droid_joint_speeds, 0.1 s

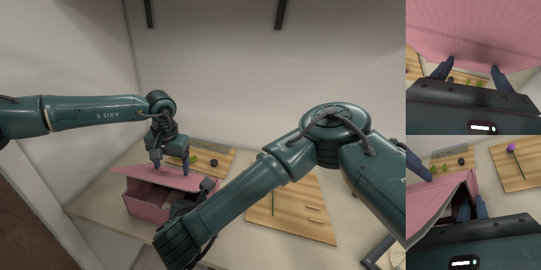R joints 96 -2 -119 113 -134 101 138, 425 0 125, 78 -22 -59, -28 -96 0, 14. L joints 100 28 -103 89 -84 79 44, 514 105 173, 8 -2 -100, 28 96 1, 85. Torso joints 378. Base. Camera 118 2 547, 84 2 -54, 2 -100 0

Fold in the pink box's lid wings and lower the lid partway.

[0.00, 0.00, 0.00, 0.00, 0.00, 0.00, 0.00, 0.85, 0.00, 0.02, 0.00, 0.03, -0.01, -0.01, 0.01, 0.23, 0.000, 0.000, 0.000, 0.00]
